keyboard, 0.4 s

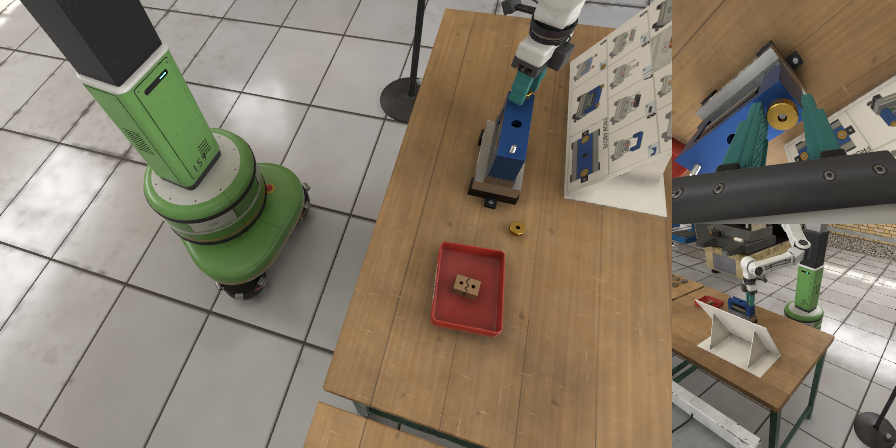R 320 579 601, 0 100 0, 72 0 69, 36. Base. Camera 1561, -7 87 48, 100 8 0

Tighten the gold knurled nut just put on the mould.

> r1 q51
